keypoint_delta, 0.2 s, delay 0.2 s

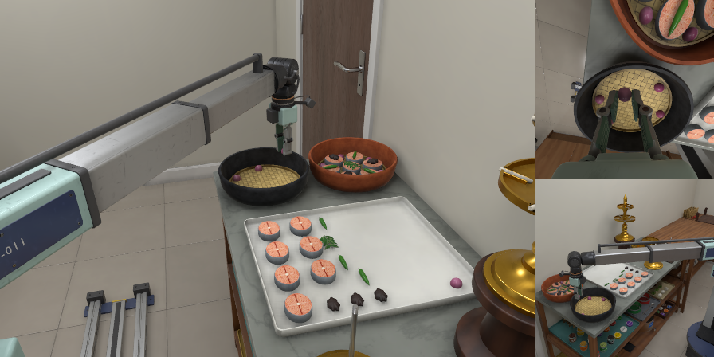R 30 549 1177, 0 100 -1, 54 -1 -84, 22. Base. Camera 647, -2 48 88, 100 3 0

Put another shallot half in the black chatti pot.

R501539498502500497497500505 B500500500
